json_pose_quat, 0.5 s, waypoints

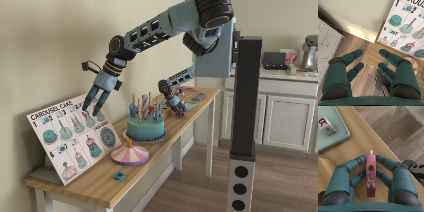R 284 -488 891, -40 -41 -82, -71 70 0, 17, tips 19 -16 131, 19 17 131, -19 14 130, -19 -14 130. L 385 457 1195, 48 13 -87, 26 -97 0, 34, tips 19 25 131, 19 -25 131, -19 -25 131, -19 25 131. Base. Camera -85 1294 1483, 27 -92 -29, -96 -28 0
{"right": {"position": [0.284, -0.488, 0.891], "rotation": [0.279, 0.368, -0.879, 0.119], "gripper": 0.017, "thumb": [0.019, -0.016, 0.131], "index": [0.019, 0.017, 0.131], "middle": [-0.019, 0.014, 0.130], "ring": [-0.019, -0.014, 0.130]}, "left": {"position": [0.385, 0.457, 1.195], "rotation": [0.032, -0.958, -0.128, -0.255], "gripper": 0.034, "thumb": [0.019, 0.025, 0.131], "index": [0.019, -0.025, 0.131], "middle": [-0.019, -0.025, 0.131], "ring": [-0.019, 0.025, 0.131]}, "base": [0.000, 0.000, 0.000]}

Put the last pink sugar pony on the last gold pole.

{"right": {"position": [0.287, -0.480, 0.935], "rotation": [0.274, 0.406, -0.862, 0.131], "gripper": 0.001, "thumb": [0.019, -0.014, 0.130], "index": [0.019, 0.014, 0.130], "middle": [-0.019, 0.013, 0.130], "ring": [-0.019, -0.013, 0.130]}, "left": {"position": [0.385, 0.457, 1.194]}}
